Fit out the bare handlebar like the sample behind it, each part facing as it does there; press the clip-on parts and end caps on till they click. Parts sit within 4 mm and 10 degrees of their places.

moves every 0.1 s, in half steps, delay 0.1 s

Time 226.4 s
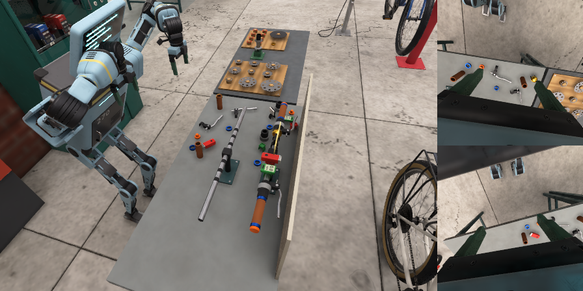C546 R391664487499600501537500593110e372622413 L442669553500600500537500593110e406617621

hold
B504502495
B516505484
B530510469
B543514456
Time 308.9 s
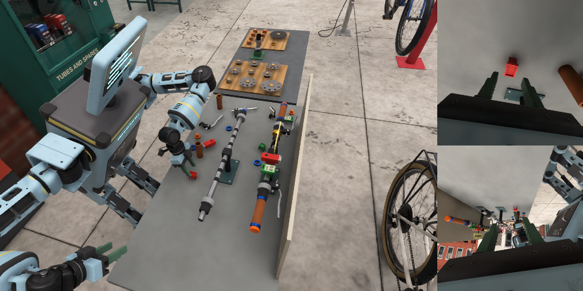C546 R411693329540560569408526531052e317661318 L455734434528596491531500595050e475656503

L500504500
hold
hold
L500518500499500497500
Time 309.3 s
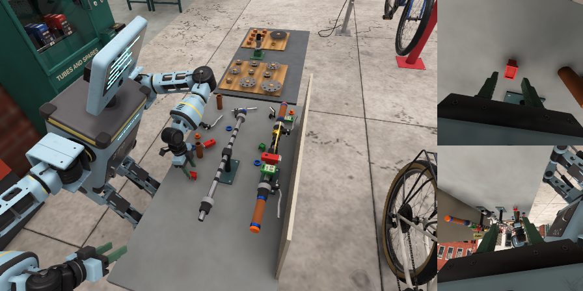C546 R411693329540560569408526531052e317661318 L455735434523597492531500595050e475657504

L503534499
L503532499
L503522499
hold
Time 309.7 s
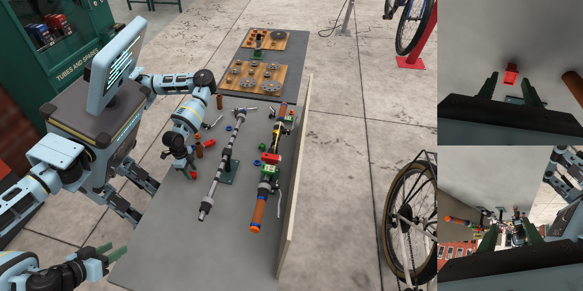C546 R411693329540560569408526531052e317661318 L455741434524597492531500595050e476661503

hold
L500500500500498500460
L500500500500498500460
L500500500500500500460
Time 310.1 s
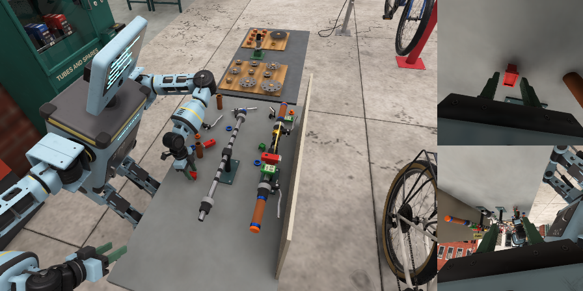C546 R411693329540560569408526531052e317661318 L455741434525597492530500595037e476661503

L500500500500500500470
hold
hold
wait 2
L497484501
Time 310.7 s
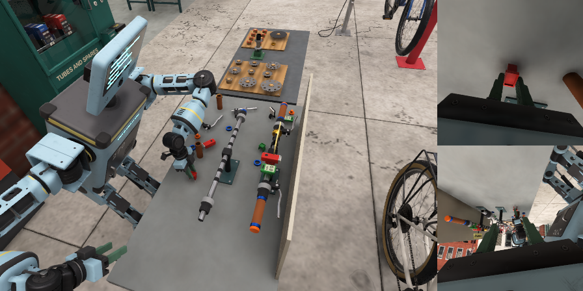C546 R411693329540560569408526531052e317661318 L455741434525597492530500595025e476662503

L497464501
L504436500e495452511
L513414499
L534406495501500503500
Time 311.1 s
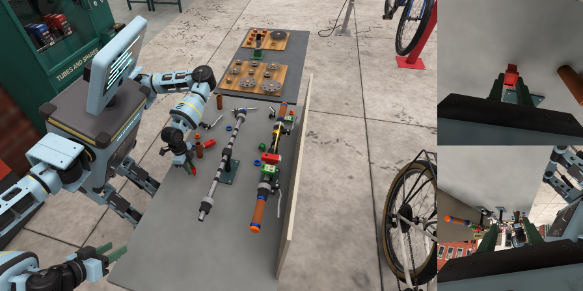C546 R411693329540560569408526531052e317661318 L456731434525597492530500595025e475656504

L554412493501500506500
L570416494501498506500
L577420494
L584426494500500500500
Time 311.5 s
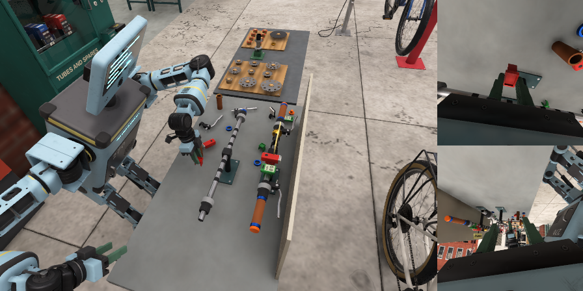C546 R411693329540560569408526531052e317661318 L468712433522597493529500596025e474647510

L587434493499502497500
L588450491499502494500e494484501
L583466488e497492493
L560490491500500496500e500500493
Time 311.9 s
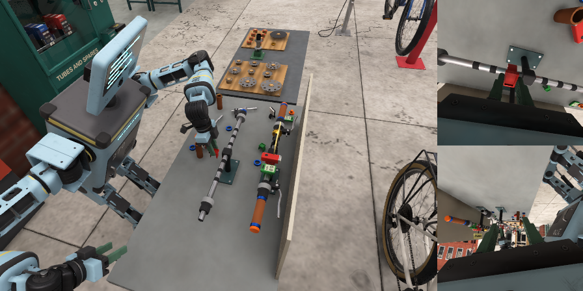C546 R411693329540560569408526531052e317661318 L486700431523597492530500595025e472643513

L535508493
L515520498499500497500
L506518499
L502510501
